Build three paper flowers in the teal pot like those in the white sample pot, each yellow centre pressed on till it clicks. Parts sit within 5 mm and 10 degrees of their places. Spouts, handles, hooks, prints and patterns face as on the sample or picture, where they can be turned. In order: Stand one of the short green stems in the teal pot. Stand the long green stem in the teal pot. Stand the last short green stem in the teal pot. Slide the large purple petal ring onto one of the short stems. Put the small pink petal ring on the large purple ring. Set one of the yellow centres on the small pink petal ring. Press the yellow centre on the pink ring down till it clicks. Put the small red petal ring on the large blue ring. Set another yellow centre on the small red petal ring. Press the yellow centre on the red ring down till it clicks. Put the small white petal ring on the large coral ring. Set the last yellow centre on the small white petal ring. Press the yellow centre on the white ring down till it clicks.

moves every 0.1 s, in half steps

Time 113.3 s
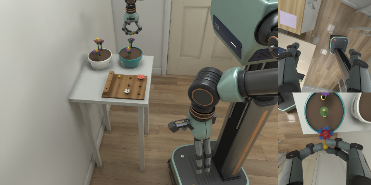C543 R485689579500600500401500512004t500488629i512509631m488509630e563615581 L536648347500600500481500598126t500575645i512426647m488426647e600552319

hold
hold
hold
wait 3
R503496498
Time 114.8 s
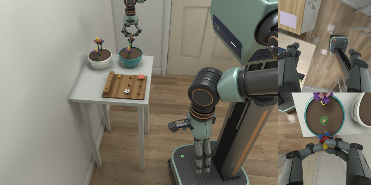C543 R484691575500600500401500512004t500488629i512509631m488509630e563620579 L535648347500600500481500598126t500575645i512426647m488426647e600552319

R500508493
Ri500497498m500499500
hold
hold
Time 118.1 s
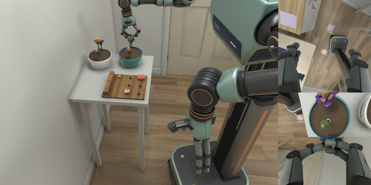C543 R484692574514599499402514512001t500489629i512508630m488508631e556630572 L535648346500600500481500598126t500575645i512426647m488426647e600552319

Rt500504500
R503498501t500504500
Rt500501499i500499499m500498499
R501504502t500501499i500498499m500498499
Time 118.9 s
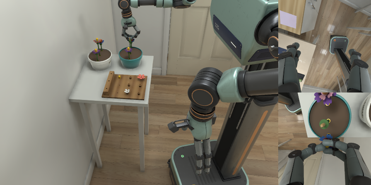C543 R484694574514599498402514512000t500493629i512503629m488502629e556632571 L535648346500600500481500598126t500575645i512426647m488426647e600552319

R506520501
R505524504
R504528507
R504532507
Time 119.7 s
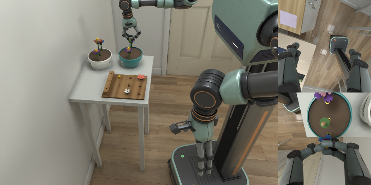C543 R485695575513599499402513512000t500492628i512500626m488500626e556632570 L536648345500600500481500598126t500575645i512426647m488426647e600552319

hold
hold
hold
R508524502498504497500
R507514500498506497500
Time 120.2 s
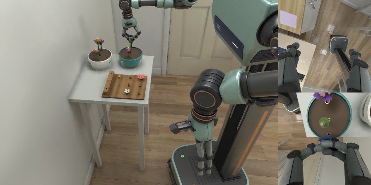C543 R485695575513599499402513513000t500492628i512500626m488500626e556632570 L536648346500600500481500598126t500575645i512426647m488426647e600552319

R506508501499508498500
R506502501499510498500
R506500501499512498500
R504500500499514498500
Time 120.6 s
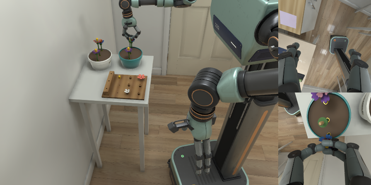C543 R485695575513599497403513519000t500492629i512501628m488502628e557631572 L535648346500600500481500598126t500575645i512426647m488426647e600552319

R504498500
R504496500
R504494500
R502492499
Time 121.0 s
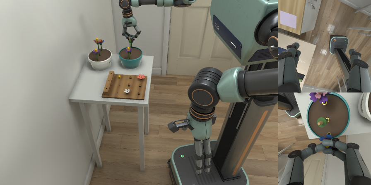C543 R485694574513599497404514523000t500493629i512503629m488502629e557630572 L535648346500600500481500598126t500575645i512426647m488426647e600552319

R502490499
R502488499
R504478500500502500500
R503466498501504502500
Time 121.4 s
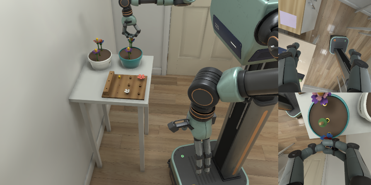C543 R485691574514599497404514523000t500493629i512503629m488502629e557629573 L535648346500600500481500598126t500575645i512426647m488426647e600552319

R507454484504516507500t500495501i500507502m500507502
R510448468507528512500t500483503i500520503m500520503
R518456442506534513500t500475501i500526502m500526502
R521472421504534514500t500479500i500523500m500524500
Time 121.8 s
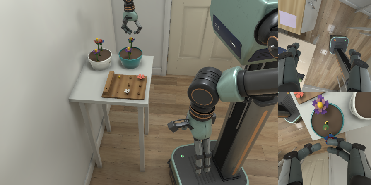C543 R487682568506600499409506540022t500479631i512518632m488518632e561616581 L535648347500600500481500598126t500575645i512426647m488426647e600552319

R525492411502530511500
R522506411500528507500i500507499
R520518412500528504500t500498500
R520526415499526503500
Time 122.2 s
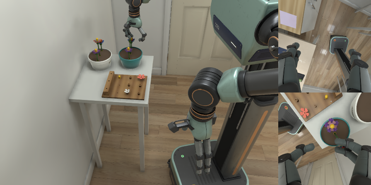C543 R491683549500600500419500558048t500467630i512532631m488532631e564619580 L535648346500600500481500598126t500575645i512426647m488426647e600552319

R520534419500524500500
R521540423500522500500
R518548427500522500500
R519558432500522500500
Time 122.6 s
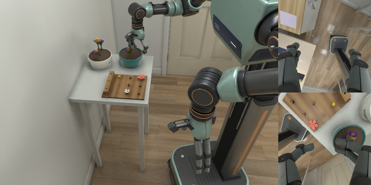C543 R495691532500600500430500572049t500466630i512532631m488533631e566644564 L535648346500600500481500598126t500575645i512426647m488426647e600552319

R516566438500522500500
R513572449500522500500
R512578459500522500500
R510582468500520500500
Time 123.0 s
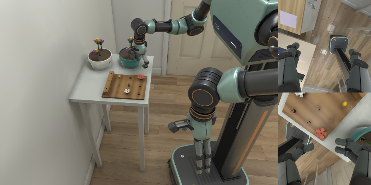C543 R497707521501600500443500582049t500466630i512532631m488533631e572659545 L535648346500600500481500598126t500575645i512426647m488426647e600552319

R506576480500516500500
R504566491501514502500
R503548498
R503534501498504501500
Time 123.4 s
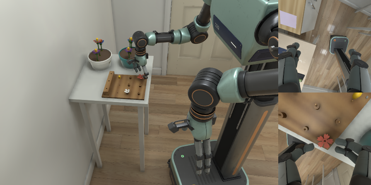C543 R498721518500600501451500587049t500466630i512532631m488533631e575664536 L535648346500600500481500598126t500575645i512426647m488426647e600552319

hold
R501504502
hold
hold
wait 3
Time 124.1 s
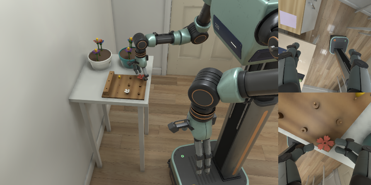C543 R498723518500600500452500588049t500466630i512532631m488533631e575664536 L535648346500600500481500598126t500575645i512426647m488426647e600552319

R500500504
hold
hold
hold
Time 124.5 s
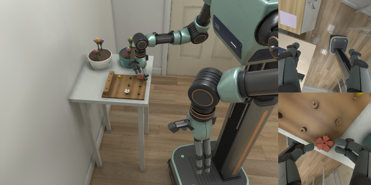C543 R498723518500600500452500588049t500466630i512532631m488533631e575664536 L535648346500600500481500598126t500575645i512426647m488426647e600552319

R501510502
R501522502
R503526501
R503522501t500504499i500496499m500496499
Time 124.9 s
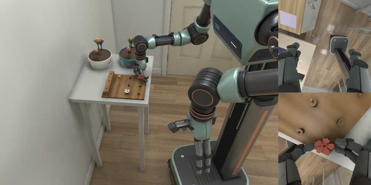C543 R498728518500600500452500588049t500466630i512532631m488533631e575664535 L535648346500600500481500598126t500575645i512426647m488426647e600552319

R501514502t500512499i500488499m500488499
hold
Rt500506500i500495500m500493500
Rt500502500i500495500m500495500
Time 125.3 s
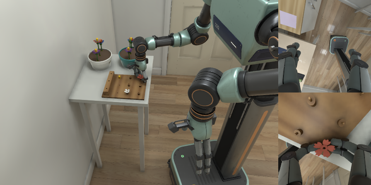C543 R497729518500600500452500588028t500477630i512522630m488522630e575664534 L535648346500600500481500598126t500575645i512426647m488426647e600552319

Rt500501500
hold
Ri500500501m500500501
Rt500501499i500498500m500498500
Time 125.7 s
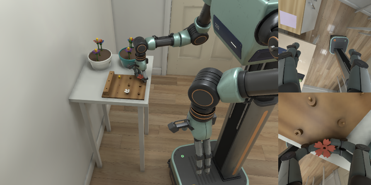C543 R497729518500600500452500588025t500478630i512520631m488520631e575664534 L535648346500600500481500598126t500575645i512426647m488426647e600552319

Rt500502500i500499500m500499500
Rt500502499i500498499m500498499
Rt500504499i500497499m500497499
Ri500498499
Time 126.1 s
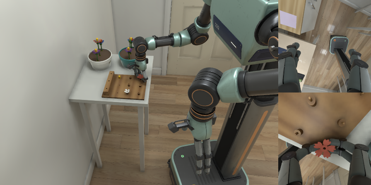C543 R497729518500600500452500588019t500481629i512517630m488517630e575664534 L535648346500600500481500598126t500575645i512426647m488426647e600552319

Rt500502499m500499499
Ri500501500
R503496501t500499500m500501500
R503484501t500499501
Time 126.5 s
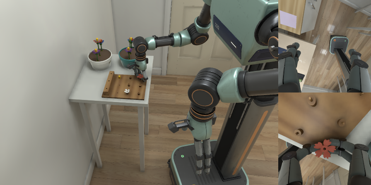C543 R498729518500600500452500588018t500482628i512517630m488517629e575664534 L535648346500600500481500598126t500575645i512426647m488426647e600552319

R501470502m500501501
R501452502500496500500t500499501m500501501
R499436506500490500500
R496420517500480500500i500501500
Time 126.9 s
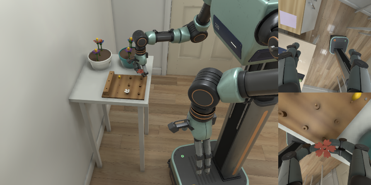C543 R497717519500600500447500585020t500481629i512518630m488518630e575663538 L535648346500600500481500598126t500575645i512426647m488426647e600552319

R492410529500472500500m500501500
R489410542500468500500
R485414554500468500500
R481418564500468500500
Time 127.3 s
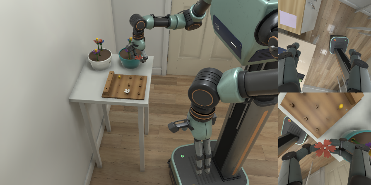C543 R494699528500600500429500570021t500481629i512518630m488519630e569654554 L535648346500600500481500598126t500575645i512426647m488426647e600552319

R478422570500468500500
R477430576499468498500
R475436581499468498500
R475440584500466500500
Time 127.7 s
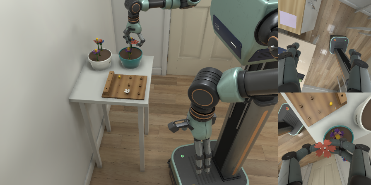C543 R489684545500600500414500552021t500481629i512518630m488519630e563633572 L535648346500600500481500598126t500575645i512426647m488426647e600552319

R475448584500464500500
R474458587500460500500
R475470581500458500500
R483490560501458502500
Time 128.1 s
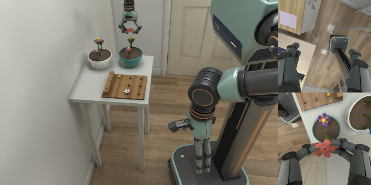C543 R483677562501600500403501525021t500481629i512518630m488519630e560616580 L535648347500600500481500598126t500575645i512426647m488426647e600552319

R490506537501462502500
R497516518500476500500
R500518504500490500500
R503514501
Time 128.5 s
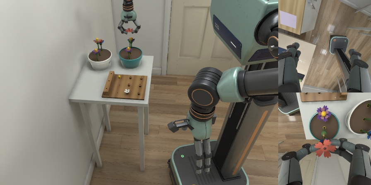C543 R482680566500600500400500509021t500481629i512518630m488519630e560618579 L535648347500600500481500598126t500575645i512426647m488426647e600552319

hold
hold
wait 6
R503496498
hold
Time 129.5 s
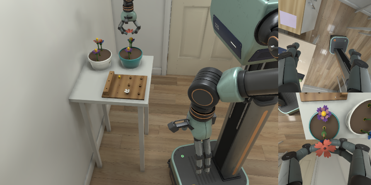C543 R482681565500600500400500509021t500481629i512518630m488519630e560619579 L535648346500600500481500598126t500575645i512426647m488426647e600552319

R504498500
hold
hold
R503504493499500503500
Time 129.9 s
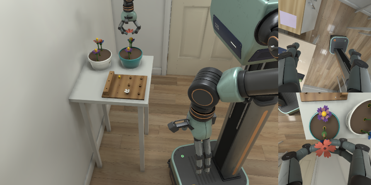C543 R482681565500600500400500509021t500481629i512518630m488519630e560618579 L535648346500600500481500598126t500575645i512426647m488426647e600552319

R503510486
R502516480498500504500
R501518478498500504500
R502518485498500504500
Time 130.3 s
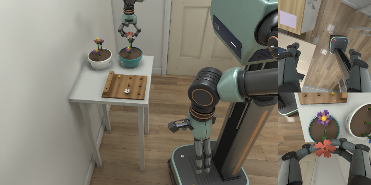C543 R482684562498600499400498509021t500481629i512518630m488519630e561621578 L535648346500600500481500598126t500575645i512426647m488426647e600552319

R503514493499500503500
hold
hold
hold
